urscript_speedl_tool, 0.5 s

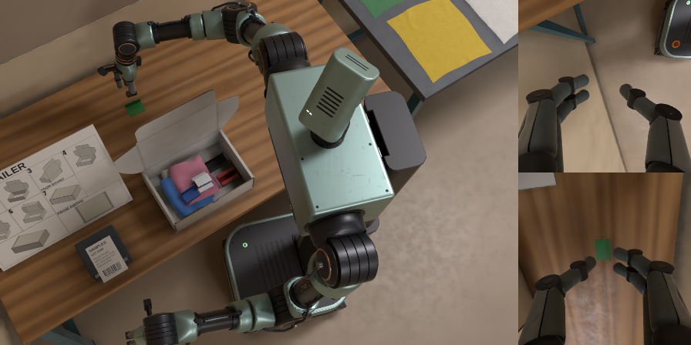R -319 1544 892, -15 98 -9, -49 1 87, 22, tips 0 -20 146, 12 19 147, -12 19 147. L -193 1519 151, -23 97 5, 95 21 24, 41, tips 0 29 146, 12 -29 147, -12 -29 147. Base. Camera 2476, 6 93 37, 100 -6 0

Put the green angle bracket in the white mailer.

speedl(in_tool([-0.030, 0.017, 0.063, 0.00, 0.00, 0.00]), a=5) # right
rq_move(210) # right
set_thumb([0.000, 0.000, 0.000]) # right
set_index([0.000, 0.000, 0.000]) # right
set_middle([0.000, 0.000, 0.000]) # right
speedl(in_tool([0.000, 0.000, 0.000, 0.00, 0.00, 0.00]), a=5) # left
rq_move(173) # left
set_thumb([0.000, 0.000, 0.000]) # left
set_index([0.000, 0.000, 0.000]) # left
set_middle([0.000, 0.000, 0.000]) # left
set_base([0.000, 0.000, 0.000])
